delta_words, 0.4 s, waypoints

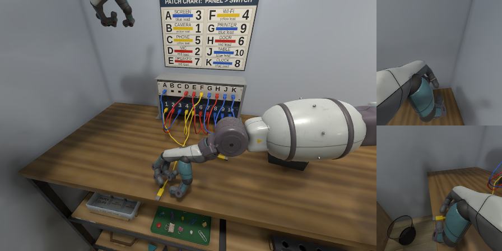R -68 418 278, -34 84 -43, -78 0 63, 14, tips 24 34 133, 26 82 135, 9 55 92. L -259 13 695, 7 83 55, 100 -1 -10, 14, tips 24 -34 133, 26 -82 135, 9 -54 92. Base. Head -5 34. Camera 456, 0 56 83, 100 0 0

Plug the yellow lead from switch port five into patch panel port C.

R left 22 down 34 away 10 open 1t500500500i500500500m500500500 L right 0 open 1t500500500i499500500m500500500 B500500500 E500500
